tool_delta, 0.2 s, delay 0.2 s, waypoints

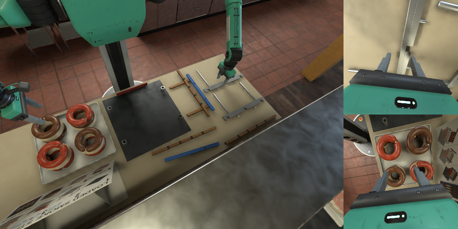R -475 609 313, 24 96 12, 47 -1 -88, 70. L 387 832 717, 0 100 -2, 47 -2 -88, 54. Base. Camera 864, 6 88 48, 100 -7 0

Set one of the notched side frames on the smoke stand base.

R500500501 L505511516499501500500 B500501500
